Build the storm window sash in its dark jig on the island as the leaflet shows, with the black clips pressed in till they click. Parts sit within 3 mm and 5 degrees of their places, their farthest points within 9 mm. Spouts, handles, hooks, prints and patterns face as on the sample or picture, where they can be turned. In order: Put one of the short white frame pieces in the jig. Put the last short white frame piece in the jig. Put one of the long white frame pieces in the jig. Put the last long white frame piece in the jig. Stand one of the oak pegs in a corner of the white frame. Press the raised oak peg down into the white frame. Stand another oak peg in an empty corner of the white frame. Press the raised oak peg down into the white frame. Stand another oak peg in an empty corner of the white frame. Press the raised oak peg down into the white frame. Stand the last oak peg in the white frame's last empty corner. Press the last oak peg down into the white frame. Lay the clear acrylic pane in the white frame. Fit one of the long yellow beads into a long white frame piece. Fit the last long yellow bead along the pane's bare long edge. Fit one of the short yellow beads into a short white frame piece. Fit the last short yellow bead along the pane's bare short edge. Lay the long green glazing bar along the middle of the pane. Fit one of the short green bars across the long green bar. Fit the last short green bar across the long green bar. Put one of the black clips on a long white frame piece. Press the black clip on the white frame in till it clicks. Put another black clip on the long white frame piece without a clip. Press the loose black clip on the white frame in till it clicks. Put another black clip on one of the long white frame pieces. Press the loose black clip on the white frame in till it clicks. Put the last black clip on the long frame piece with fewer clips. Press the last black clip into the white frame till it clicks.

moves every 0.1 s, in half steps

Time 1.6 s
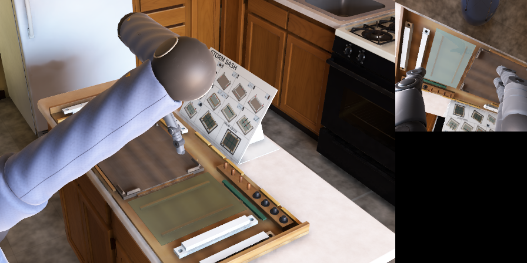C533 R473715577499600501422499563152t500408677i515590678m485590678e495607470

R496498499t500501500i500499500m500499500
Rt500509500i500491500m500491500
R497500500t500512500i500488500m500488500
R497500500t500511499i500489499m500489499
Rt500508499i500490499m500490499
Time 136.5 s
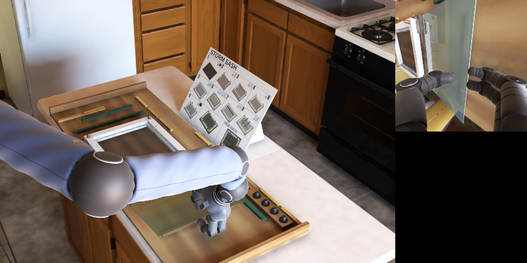C533 R508770555469580551543559432024t500476658i515522661m485522660e457652443

R489460515503500502500m500499499
R488450516505500504500
R486446519506500505500e498490496
R483446523508500503500e494488498
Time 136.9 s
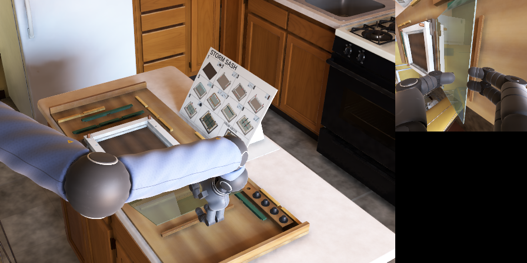C533 R506760558467578554541563434024t500476658i515523660m485523660e455651441

R481448526508500503500i500499500
R479450529506498505500
R478452531506498505500
R478454533508500506500
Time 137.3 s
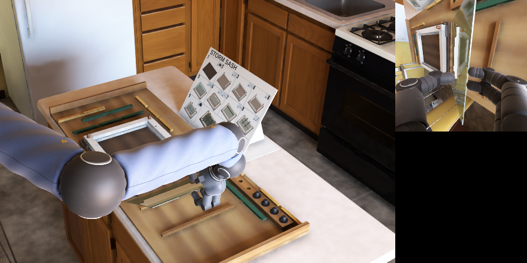C533 R502749563465574557540567437024t500476658i515523660m485522659e454649439

R478454533508500506500
R478454531508500506500
R478456531506500505500
R476460532506498505500
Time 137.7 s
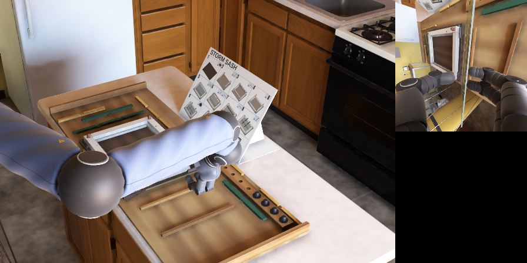C533 R498739570463570561537572441024t500476658i515523660m485522660e453649439

R474460538506498505500m500499501
R474462538506500505500
R473468537506500505500
R472472539506500502500
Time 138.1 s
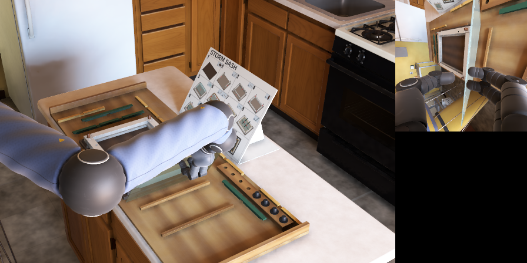C533 R493731578460566564535576445023t500476658i515523660m485522661e454649440

R473476537e505490506
R474480536498500499500e509490514
R476486537488500493500m500500499e519490524
R473494537478500486500e527480534
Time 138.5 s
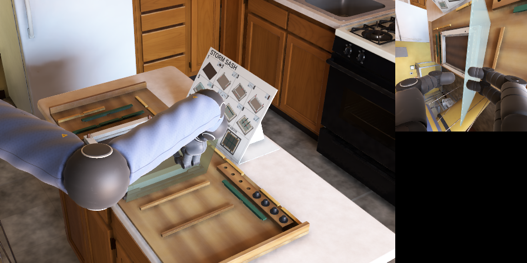C533 R488728585460567563536575444023t500476658i515522660m485522661e457646443

R477496535474500481500e529470541
R478500531470500480500m500501500
R480500527468500479500
R483498523468500479500
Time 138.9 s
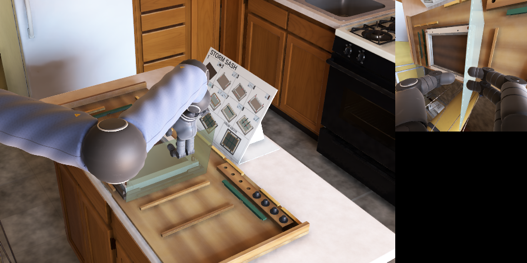C533 R483729593472585545546553428023t500476658i515522660m485522660e464639454

R485500517467500481500
R488502516467500481500
R489502515470500480500
R489502512473500483500e528456580
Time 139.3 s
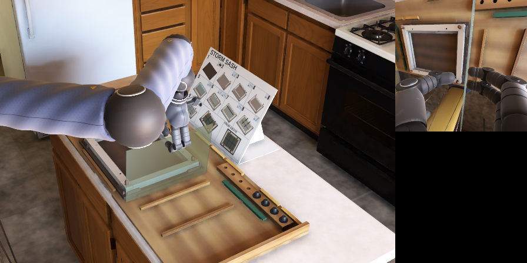C533 R482730595484595526551531419024t500476658i515522660m485523660e472630471

R491500509478500486500e521464563
R494498505486500492500
R496496502494498495500
hold
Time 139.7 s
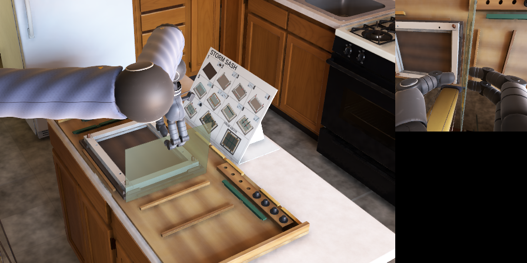C533 R481731597493599513553515416024t500476658i515522660m485523660e475625480

R496498499
Rt500504500i500495499m500496500
Rt500505500m500495500
Ri500495500
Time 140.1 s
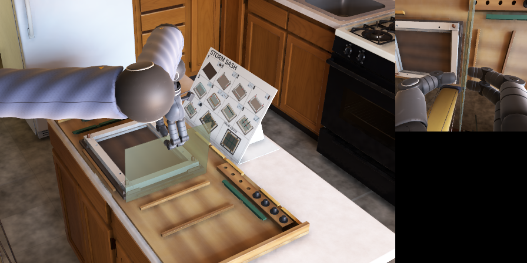C533 R481731597493599513553515417018t500479658i515519660m485520660e475625481

Rt500503500i500495500m500495500
Rt500503500i500495500m500495500
Ri500495500m500495500
Rt500503500i500495500m500495500
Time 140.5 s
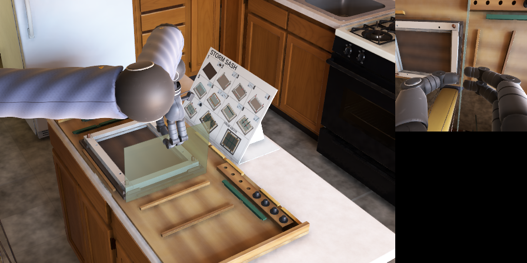C533 R481731597493599513553515417008t500483658i515514660m485514660e475625481

Rt500504500i500495500m500495500
Rt500504500i500495500m500495500
Rt500504500i500496500m500495500
Rt500501499i500498499m500499499
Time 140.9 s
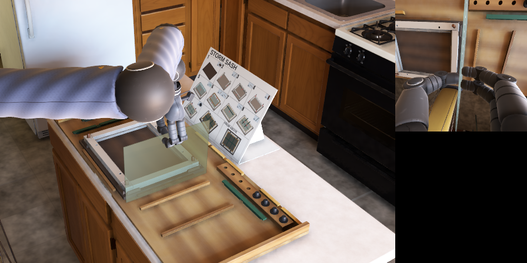C533 R481731597493599513553515417000t500486659i515509661m485509660e475625481

Rt500506495i500495496m500495496
Rt500512492i500490494m500491494
Rt500513491i500489493m500490494
Rt500513493i500489494m500489495
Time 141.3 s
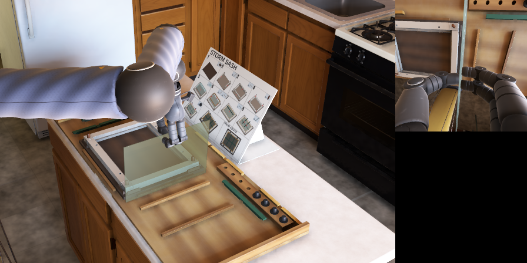C533 R481731597493599513553514417000t500488657i515508659m485508659e475625481

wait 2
Ri500488493m500489494
hold
R497496500500500500500
R495496504497500498500
R491494509492500494500
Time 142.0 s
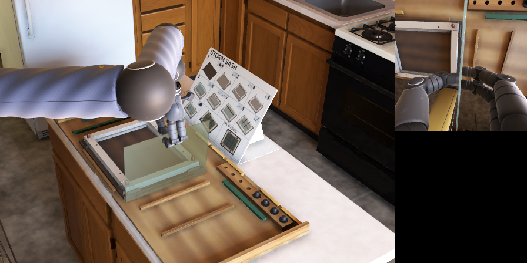C533 R481731597494599511553513416000t500488658i515508660m485508660e475624482

R489486515484500491500e510458557
R487476518481500489500e507434572
R488448513e496442546
R491422509495504496500e489454509
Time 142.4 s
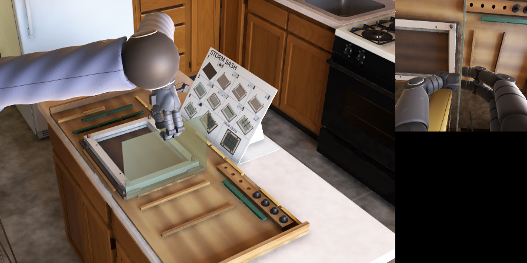C533 R479726600500600501554501416000t500488658i515508660m485508660e476612494

R488426516498516499500e485444517
R481448533500526500500e490446537
R476472547499532502500e499466549
R475490554499534502500e501474556
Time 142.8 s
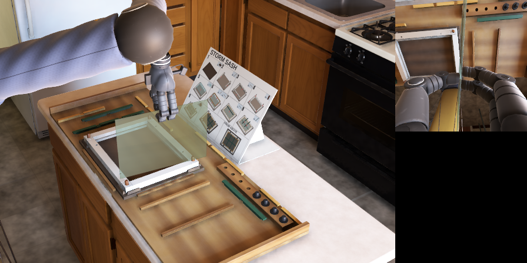C533 R476714606500600500538500407000t500488658i515508660m485508660e474601502

R475498554500536500500e497470558
R475496551501536498500e499480552
R475494548501536498500e505496548
R475494548500536500500e507504548
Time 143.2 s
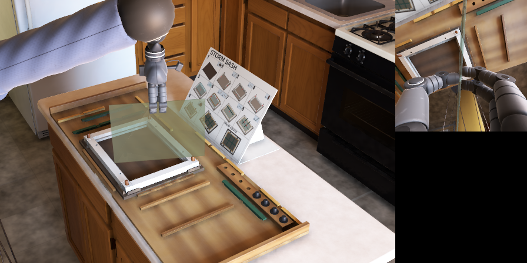C533 R471715618500600499511499401000t500488658i515508660m485508660e474596515

R478494551500536500500e507504552
R478498553500536500500e508506550
R480496555500534500500e506508549
R481496556501534498500e505508548
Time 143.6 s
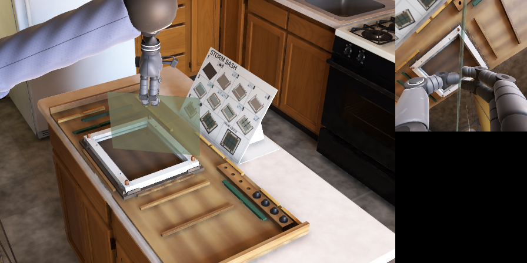C533 R467714629500600499483499401000t500488658i515508660m485508660e475596527

R483496554501536498500e503508550
R484496555502536501500e502508551
R484496555502536501500
R484498555500534500500e494496555
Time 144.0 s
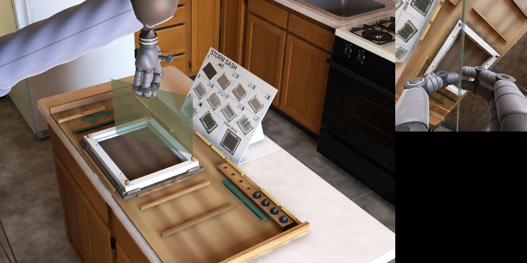C533 R464714640499600499459499409000t500488658i515508660m485508660e475597539

R485504551500532500500e486484559
R485512544501528498500e492496548
R489518525501516498500e503514527
R495518506e506516509
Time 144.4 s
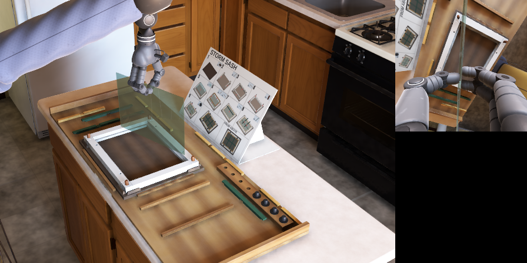C533 R461718651499600499439498421000t500488658i515508660m485508660e473595549

R498508499
hold
hold
hold
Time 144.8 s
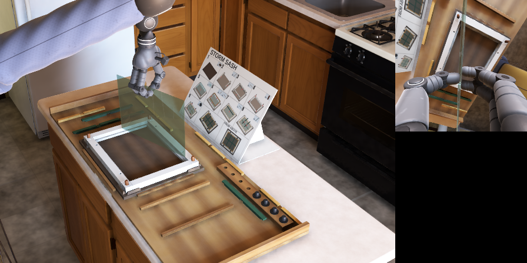C533 R462719650499600499439499421000t500488658i515508660m485508660e474596549

R496496502
hold
hold
hold
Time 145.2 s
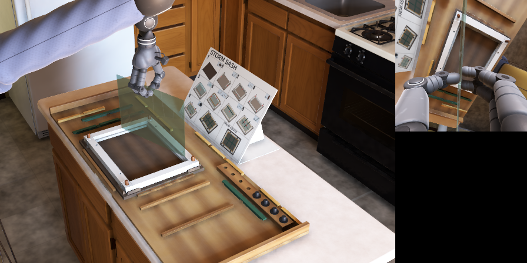C533 R462719651499600499439499421000t500488658i515508660m485508660e474596549

hold
hold
R495504504499502502500
R494512505
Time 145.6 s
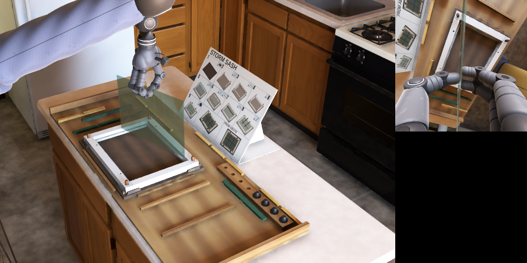C533 R461720651498600499439498421000t500488658i515508660m485508660e474597550

R496516505
R499516504500502500500
R512508511500512500500
R524500518500520500500
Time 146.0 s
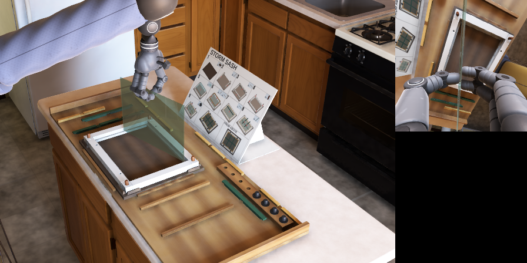C533 R464724653498600499434497425000t500488658i515508660m485508660e475600552

R533496522500524500500
R535496523500528500500
R535496523501528498500
R532496524500526497500
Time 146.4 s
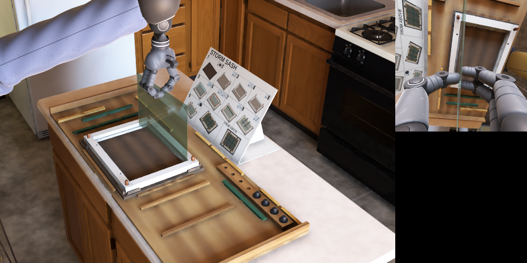C533 R472724658497600499420497440000t500488658i515508660m485508660e475603555

R524498518500520497500e500508517
R513502512501512498500e501506513
R502504504
R492504497502500497500
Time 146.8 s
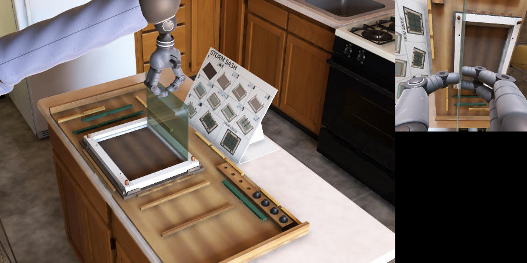C533 R475725660497600500415498447000t500488658i515508659m485508659e475604557

R480502490506500492500
R470502483508500486500
R464504478510500483500
R461506479511500481500
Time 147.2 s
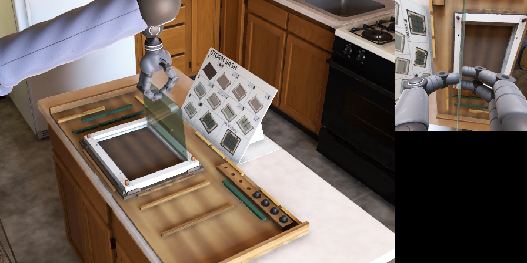C533 R469726657508599506416510447000t500488657i515508659m485508659e476603551

R461508479511500481500
R461508479511500481500
R467508481509500484500
R475506487507500490500e500500490
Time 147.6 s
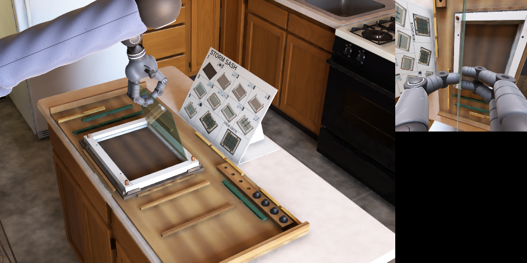C533 R463727653520597514418524449000t500488658i515508659m485508659e477602547

R486502495504500495500
hold
hold
hold
hold
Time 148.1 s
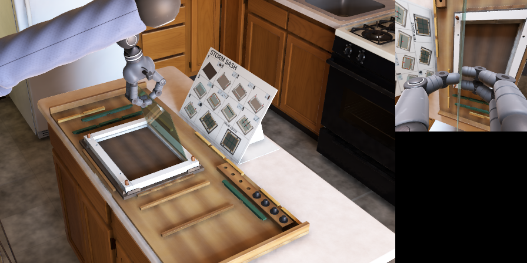C533 R462728652522596515418527449000t500488658i515508660m485508660e476602546

hold
R497500500t500506497i500494497m500494497
Rt500500499i500499500m500499500
Rt500498500i500501500m500501500
Rt500498500i500503500m500503500
Rt500497500i500504500m500504500
Rt500492501i500510500m500510500
Rt500490500i500513500m500513500
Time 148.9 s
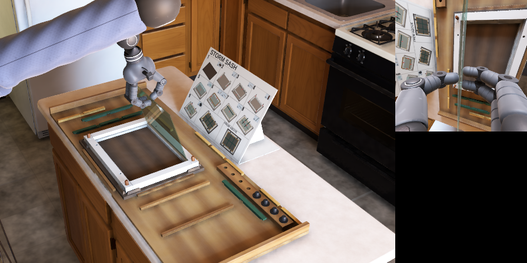C533 R462728652522596515418527449008t500483658i515513660m485513660e476602546

Rt500493500i500510500m500509500
Rt500497500i500505500
hold
hold
hold
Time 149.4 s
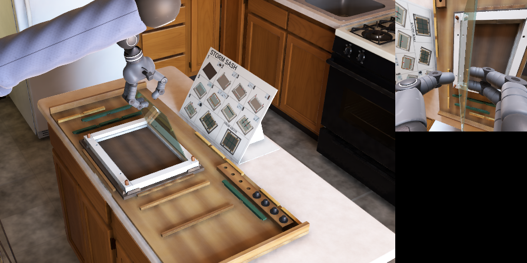C533 R462728652522596515418527449024t500476658i515523660m485522660e476602546

R493498500501500498500
R488498496503500492500
R482500491508500486500
R473504486511500478500
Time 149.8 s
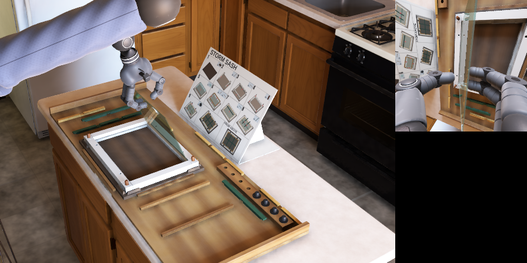C533 R461728651527594518420533450024t500476658i515523660m485523660e476601547

R464508478516500472500
R456510475517500470500
R451516472516500472500e491500553
R450520473516500475500e484502575
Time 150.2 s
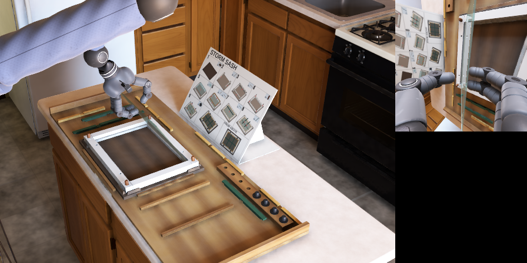C533 R454731646544585528428552455024t500476658i515523660m485523660e474600555

R452524475513500475500
R456526475511500478500
R458530479509500484500e460508622
R463534480505500489500e446492624
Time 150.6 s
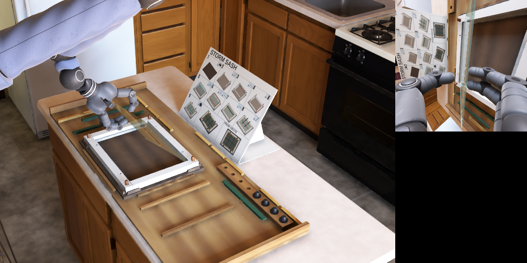C533 R444737640558572538438569462024t500476658i515523660m485523660e467601581

R464536481502500494500e441492615
R467540484e439496604
R472544484i500499500e441506593
R473546486e438512591
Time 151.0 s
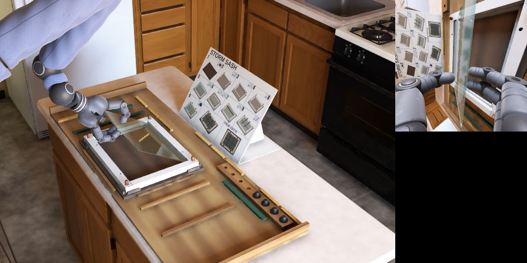C533 R438746637560570539441571463024t500476658i515523660m485523660e451600607

R476548485e452530579
R479548487e472550559
R480550490
R484548491498500503500m500500501e516560509
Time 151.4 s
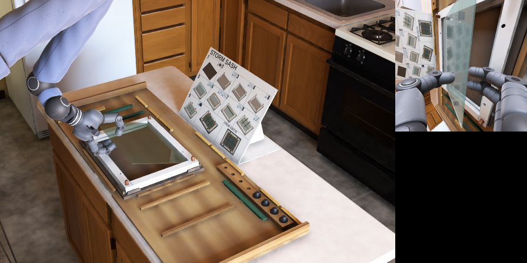C533 R433759634560570538440571463024t500476658i515523660m485523660e441610624

R488540493495500506500e562548456
R492526494491502513500i500499500e591520403
R495512496488502516500
R496506499489500519500m500499499
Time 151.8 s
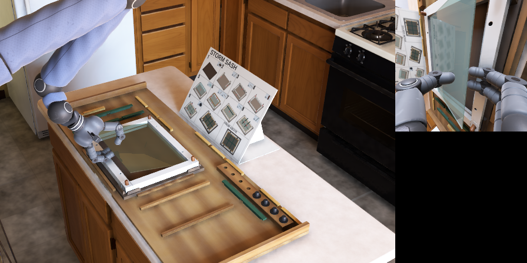C533 R432766632554577533434564459025t500476658i515523660m485523661e455615612

R494508501486498522500
R494510501486498527500
R495510504486498527500e574514358
R495508504487498525500i500499500m500499500e565536371
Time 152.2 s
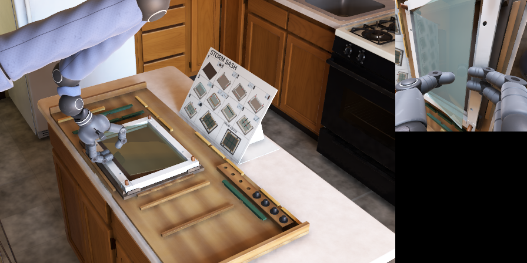C533 R431769632540588525425547453024t500476658i515523660m485522660e470615586

R496506502491500518500e549544402
R493502500496500509500m500499500e532538439
R492498501e521532461
R491498499e517530470
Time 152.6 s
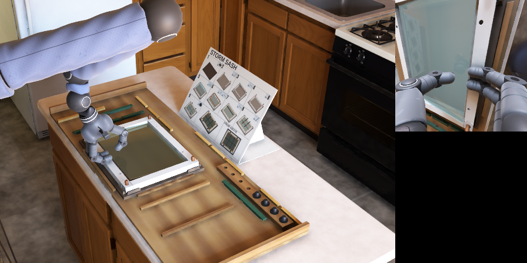C533 R430770632532593520422538451023t500476658i515522660m485522660e477623573

R490494497m500500499e513518475
R491488496500500500500m500501500e505502486
R492482497i500501499
R491478499
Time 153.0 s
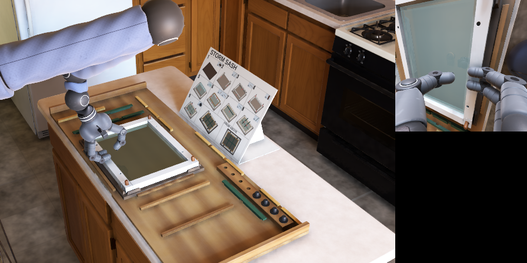C533 R429768631532593520422538451023t500476658i515522660m485522660e478623572

R493484500i500501500
hold
hold
R497486500t500502500i500499500m500498500
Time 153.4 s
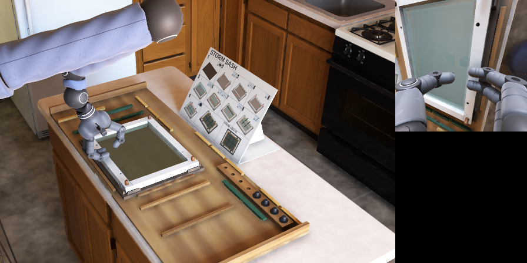C533 R429766631532593520422538451024t500476658i515523660m485522660e477622572

R499474504t500501500m500499500
R506464526499500502500t500506498i500495498m500495498
R515462551496500505500t500501500i500499500m500499500
R526474576494500508500t500506498i500495498m500495498e497480490
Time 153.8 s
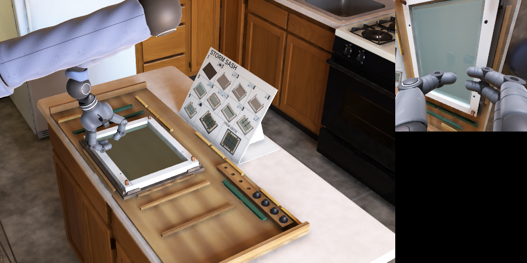C533 R430761635531593520421537451018t500479657i515520659m485520659e476616570

R532492595492500511500t500500501i500499501m500499501e497498508
R536498603493500512500t500502499i500497499m500497499e497510518
R536498603495500511500t500498501i500501501m500501501
R534496602495500511500t500499501i500500501
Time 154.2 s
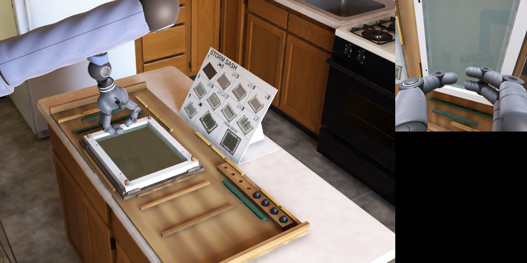C533 R438759656523596514418527449014t500481657i515518659m485517659e474617575

R534496602495500511500
R534496602496500509500e485520551
R534498602496500509500e480518557
R534498602495500511500e477522562
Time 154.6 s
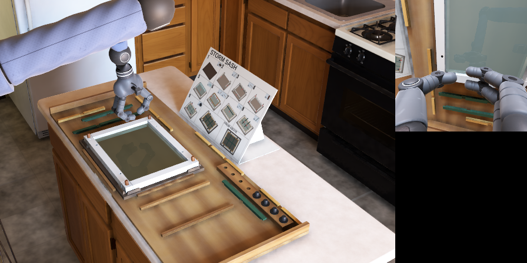C533 R447759682513599508416515447016t500480658i515518660m485518660e471620587

R534498602495500511500e473526567
R534498602496500509500e468530574
R534502599496500509500e462532579
R531520590495500506500
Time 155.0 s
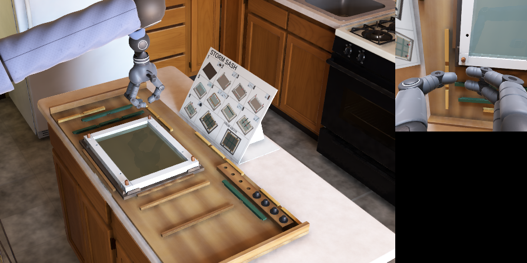C533 R455759704504600503416505447016t500480658i515518660m485518660e463625604

R526540576496500505500
R515560551498500503500
R508566526
R501552508501500498500
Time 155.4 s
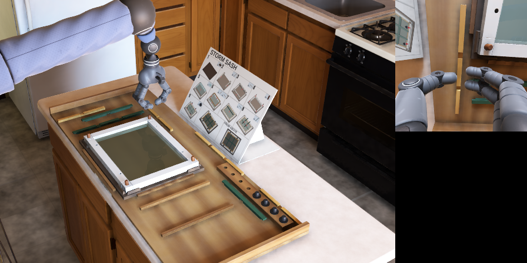C533 R459771717500600500415500447016t500480658i515518660m485518660e456638617

R497530500
R497512498
hold
hold
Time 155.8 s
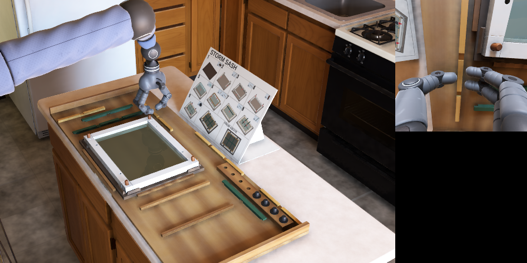C533 R459776717500600500416500447016t500480658i515518660m485518660e456641618

hold
hold
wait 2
R499506502
R499512502
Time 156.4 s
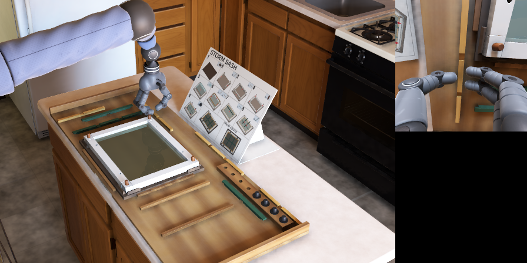C533 R460777717500600500416500446016t500480658i515518660m485518660e456641618

R499514502502500501500
R499512502
R498506499
hold
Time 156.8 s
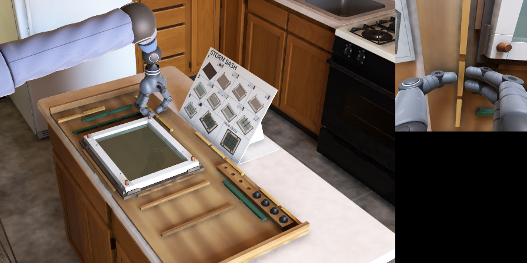C533 R460779717500600501416500446016t500480658i515518660m485518660e456644618

hold
Rt500504500i500496500m500496500
Rt500505500i500495500m500495500
Ri500495500
Rt500504500i500495500m500495500
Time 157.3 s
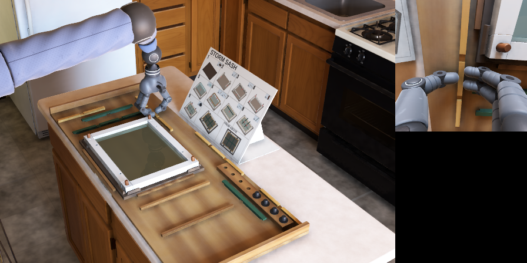C533 R460779717500600501416500447007t500484658i515514660m485514660e456643618

Ri500495500m500495500
Rt500498500i500500499m500495500
Rt500501498i500498498m500499499
R497500500t500503497m500499498
